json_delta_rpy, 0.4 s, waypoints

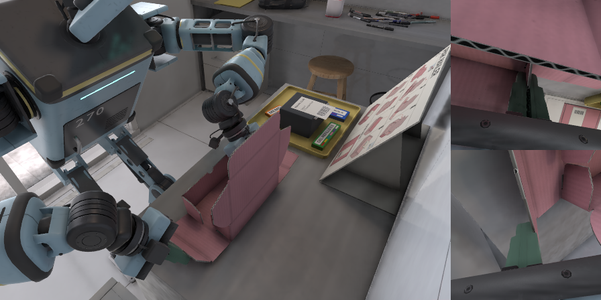R 586 -190 818, 35 44 -83, 3 88 47, 0. L 587 127 794, 64 5 -77, -7 100 1, 2. Base. Camera 851 -364 1372, -47 58 -67, 80 60 -4

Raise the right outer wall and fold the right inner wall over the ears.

{"right": {"position": {"x": -1.8, "y": 46.3, "z": 36.3}, "rotation": {"roll": 7.7, "pitch": -12.0, "yaw": -8.9}, "grip": 0.30}, "left": {"position": {"x": -0.1, "y": -1.3, "z": -13.2}, "rotation": {"roll": 0.8, "pitch": 1.1, "yaw": -0.5}, "grip": 0.00}, "base": {"forward": 0.1, "left": 0.1, "turn_left": 0.0}}
